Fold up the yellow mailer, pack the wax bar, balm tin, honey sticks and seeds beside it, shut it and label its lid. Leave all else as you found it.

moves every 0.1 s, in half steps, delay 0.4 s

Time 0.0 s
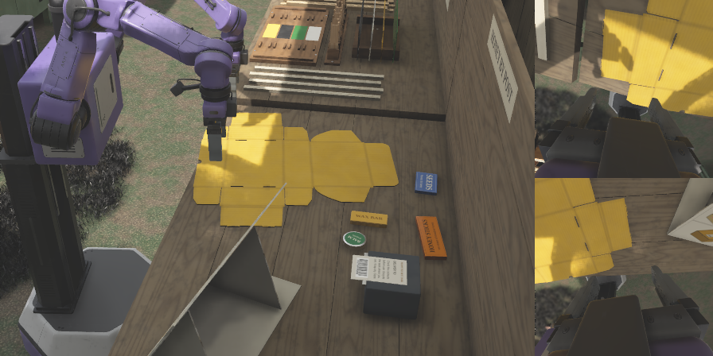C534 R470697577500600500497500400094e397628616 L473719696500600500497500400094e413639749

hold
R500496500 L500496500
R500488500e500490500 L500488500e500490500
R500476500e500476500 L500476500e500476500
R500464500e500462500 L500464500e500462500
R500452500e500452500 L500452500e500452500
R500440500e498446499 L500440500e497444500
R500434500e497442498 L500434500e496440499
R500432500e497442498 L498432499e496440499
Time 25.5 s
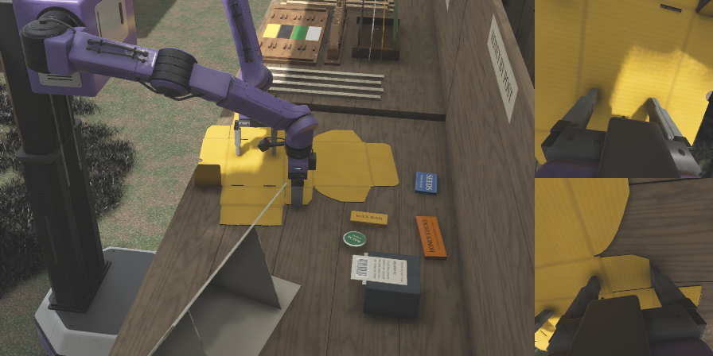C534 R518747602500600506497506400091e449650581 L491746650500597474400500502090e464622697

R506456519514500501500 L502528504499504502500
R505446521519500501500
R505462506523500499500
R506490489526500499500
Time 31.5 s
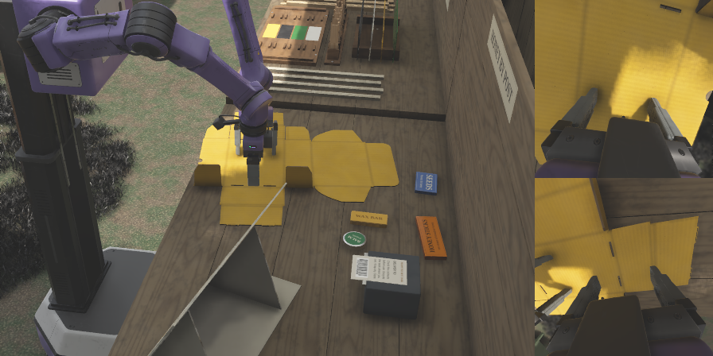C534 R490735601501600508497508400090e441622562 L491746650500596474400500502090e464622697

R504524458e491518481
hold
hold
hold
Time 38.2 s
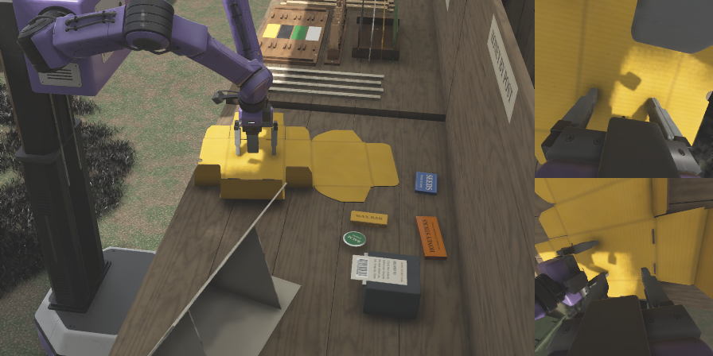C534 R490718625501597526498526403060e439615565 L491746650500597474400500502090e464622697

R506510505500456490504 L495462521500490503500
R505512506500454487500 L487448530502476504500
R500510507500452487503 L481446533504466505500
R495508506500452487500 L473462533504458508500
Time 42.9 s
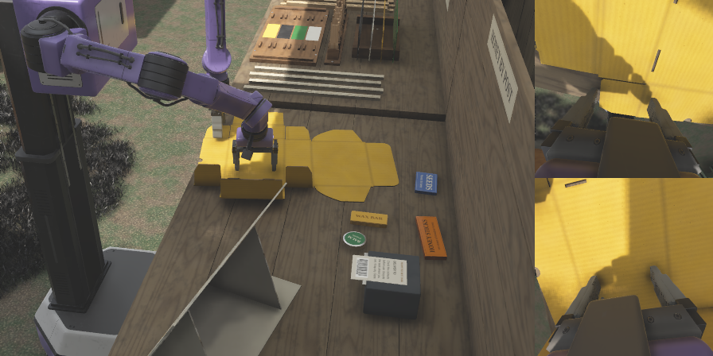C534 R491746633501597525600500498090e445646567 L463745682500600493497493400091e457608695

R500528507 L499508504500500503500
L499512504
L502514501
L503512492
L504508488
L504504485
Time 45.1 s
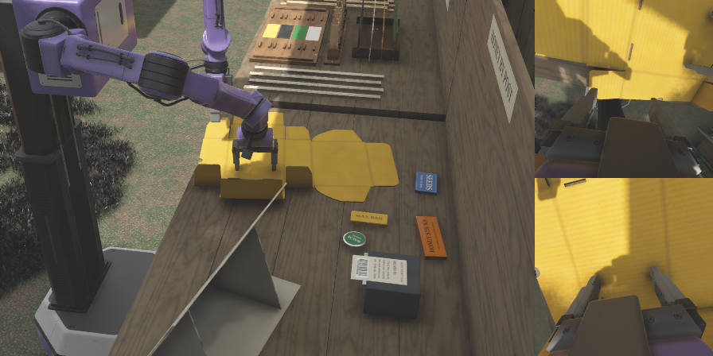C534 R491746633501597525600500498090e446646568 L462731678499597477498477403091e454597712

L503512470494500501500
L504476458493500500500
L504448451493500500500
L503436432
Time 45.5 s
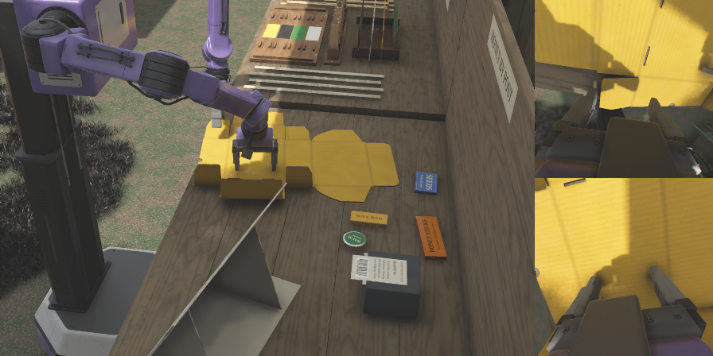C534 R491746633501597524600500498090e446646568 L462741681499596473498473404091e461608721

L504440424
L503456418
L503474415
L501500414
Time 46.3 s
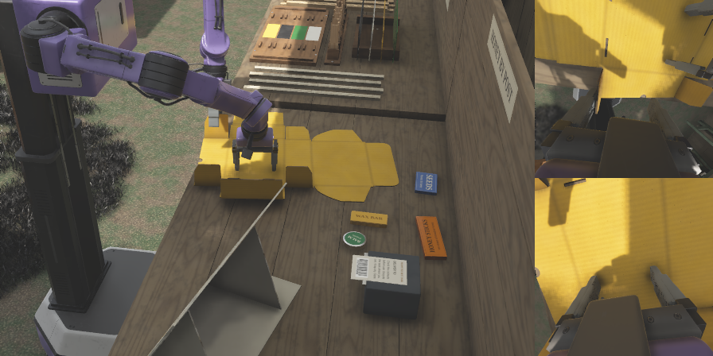C534 R491746633501597524600500498090e446646568 L462730662500595470498470405091e455599706

L504552468
L505502486
L510448503
L534420525503500500500
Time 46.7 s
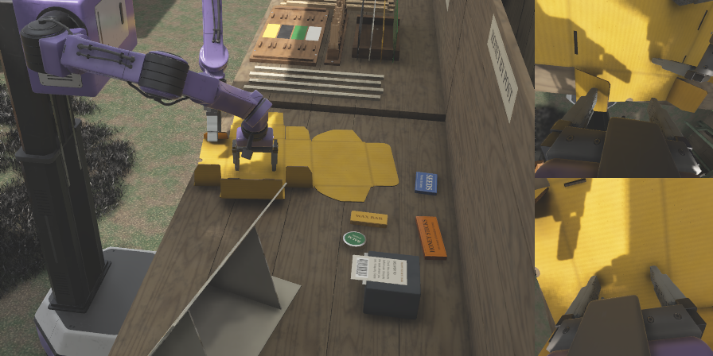C534 R491746633501597524600500498090e446646568 L462736651499595470498470405091e457606696

L559426544507500500500e440424483
L589454558512500501500e454454471
L607480564516500502500e473486465
L617498567517500500500e494510468
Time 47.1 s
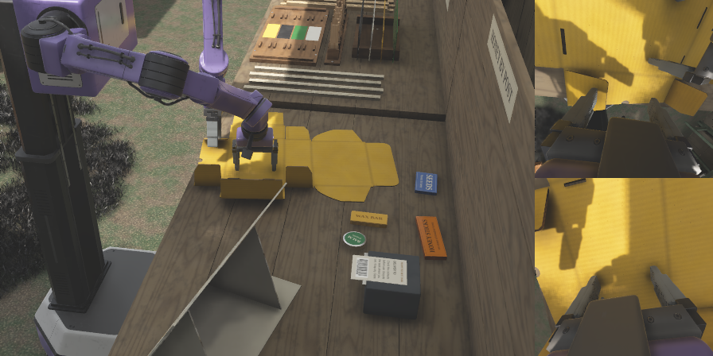C534 R491746633501597524600500498090e446646568 L463733650499595470498470405091e454602695

L620506569517500500500
L622510570517500500500e520534487
L622510570518500499500e528540496
L620514569518500499500e534546508
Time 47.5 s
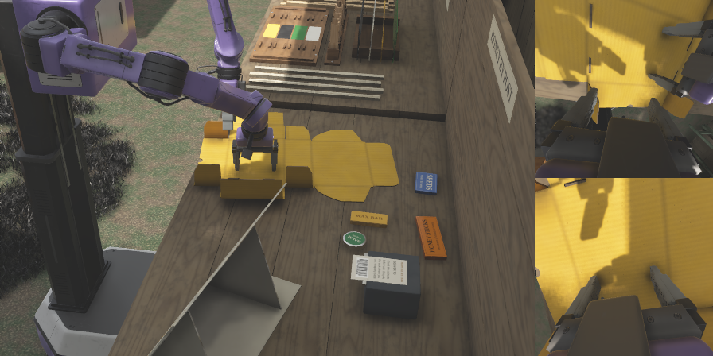C534 R491746633501597524600500498090e446646568 L477727659499597477498477403091e449597691

L620520569518500499500e539554511
L616538561516498499500
L611558552
L595572540507500500500
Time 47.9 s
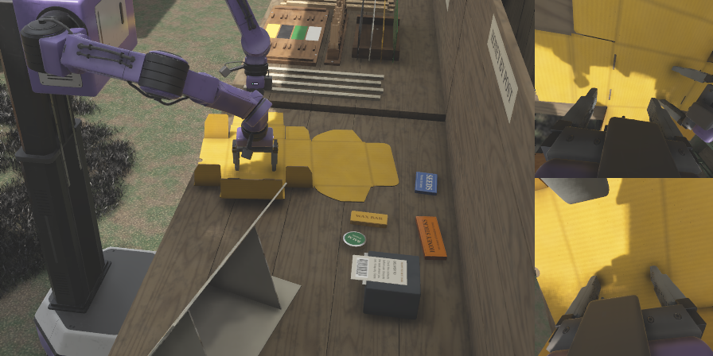C534 R491746633501597524600500498090e446646568 L495728670499599486497486401091e453603690

L580576529503500500500
L560568520
L546554512
L530536507
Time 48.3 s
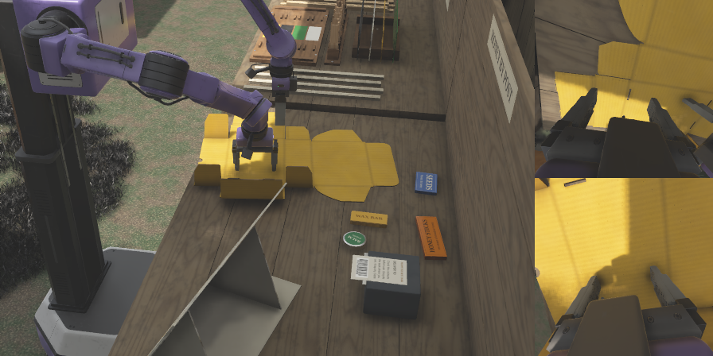C534 R491746633501597524600500498090e446646568 L512735679499600492498492400091e460616692

hold
hold
hold
hold
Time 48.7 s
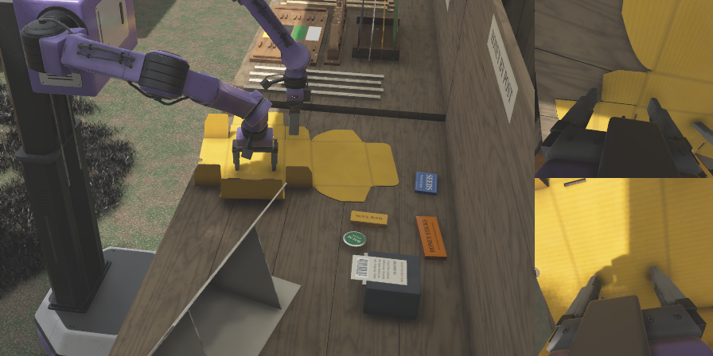C534 R491746633501597524600500498090e446646568 L520743681499600493498493400091e464627694

hold
hold
L506506499
hold
L504508501
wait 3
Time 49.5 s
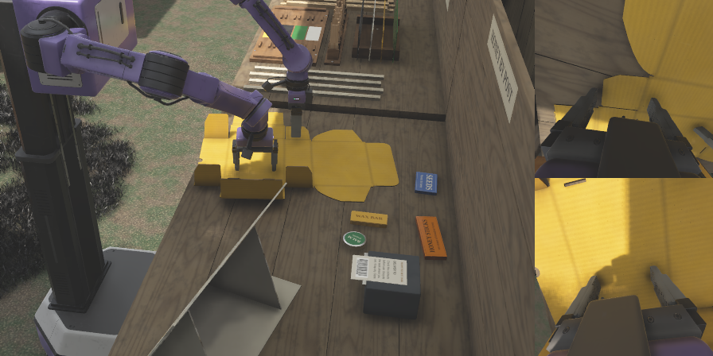C534 R491746633501597524600500498090e446646568 L520744681500600493498493400091e465629694

L504510501
R498528506 L504516501
L506518499
L504520498
L503514492
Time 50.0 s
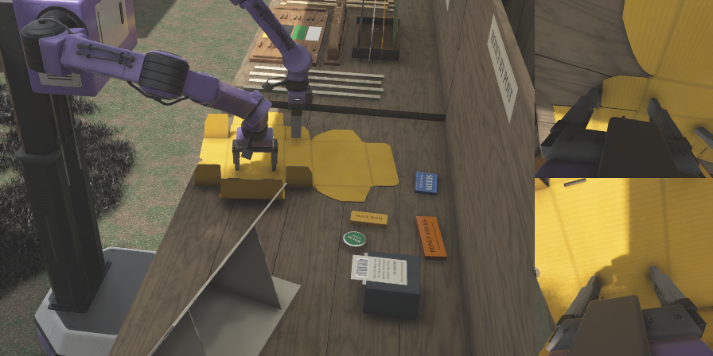C534 R491746633501597524600500498090e446646568 L520745681500600493498493400091e465629694

L504510488
L505506486
L505504486
hold
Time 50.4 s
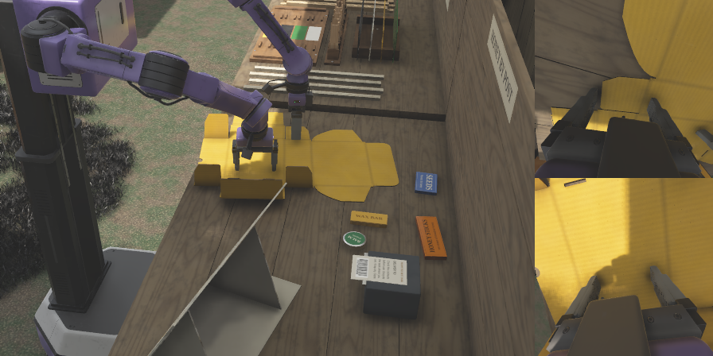C534 R491746633501597524600500498090e446646567 L520747681500600493498493400091e465631694

L505502494
L505490494494500501500
L505474494490500500500
L504452488482500501500
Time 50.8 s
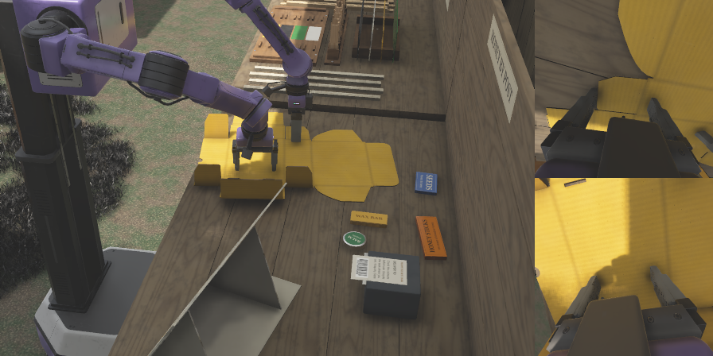C534 R491746633501597525600500498090e446646567 L520747680500600493498493400092e465631693

L504434478476502502500
L505426464476502502500
L503428455479500502500
L504448478484500501500
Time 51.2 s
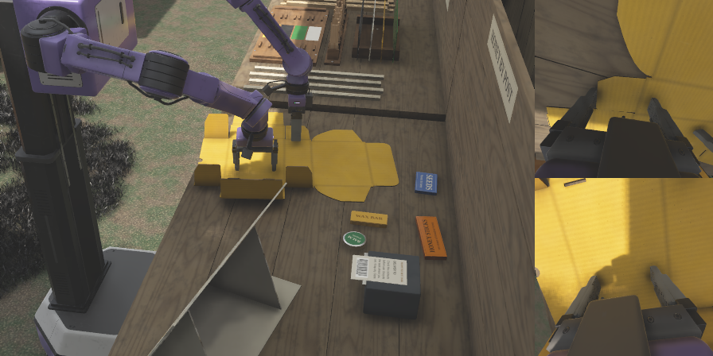C534 R491746633501597524600500498090e446646567 L520745679500600491498491400092e465628695

L504478511487500500500
L506520539490502500500
L506556549492500501500
L504572535492500501500
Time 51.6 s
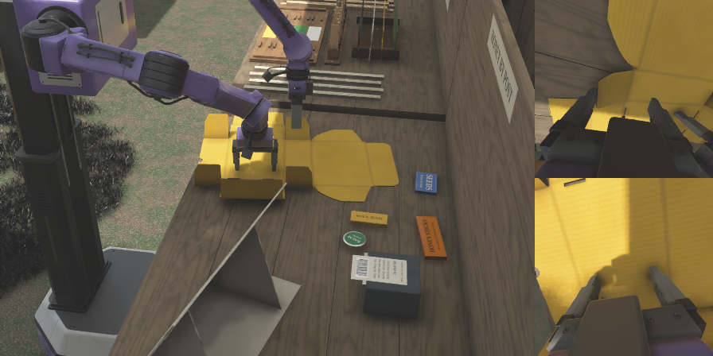C534 R491746633501597524600500498090e446646568 L520733675499598480498480402092e464619699

L505568514
L505544486493500500500
L504514468
L504476458493500500500
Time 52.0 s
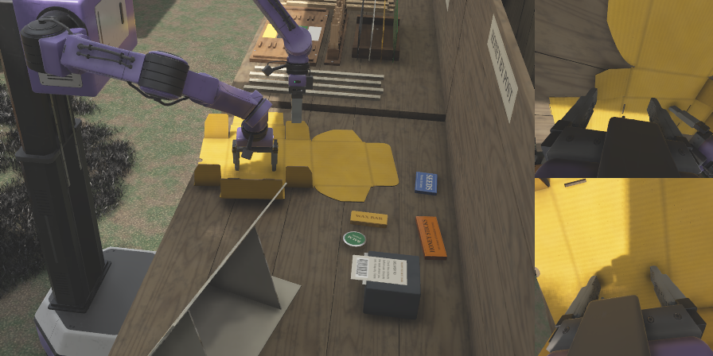C534 R491746633501597525600500498090e445646567 L520736680499597475498475403091e466622706

L501448451494500501500
L502438434e484456471
L502442427e483462463
L502458420e485478454
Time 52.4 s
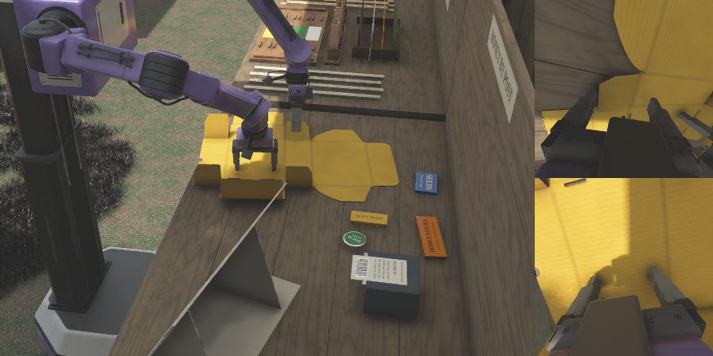C534 R491746633501597525600500498090e446646567 L520741679499596472498472404092e467626707

L502476417e487494453
L503500415e491516448
L503522415
L503542422
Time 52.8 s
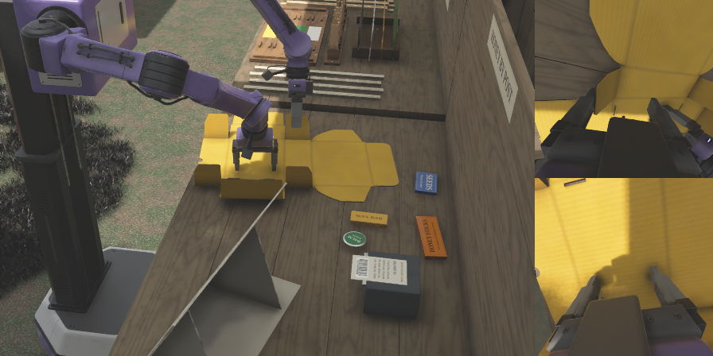C534 R491746633501597525600500498090e446646568 L520732669499595470498470405091e464620701

L502556434
L502560450
L501552468
L490504487
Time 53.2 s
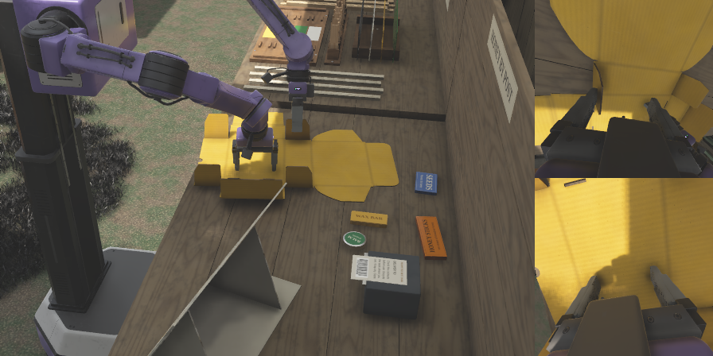C534 R491746633501597525600500498090e446646567 L520731656499595470498470405091e463624693

L474452508
L453426533506500499500
L433432560512500501500
L419462582519500501500
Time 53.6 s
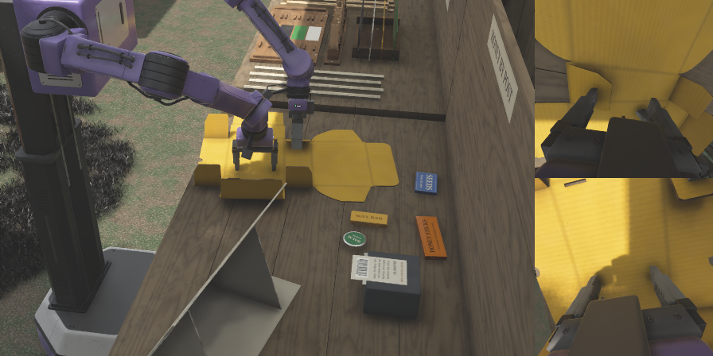C534 R491746633501597525600500498090e445646567 L519739648499595470498470405091e463631690

L413488597524500501500
L410508605529500501500
L414518610529500501500
L430530618523500502500
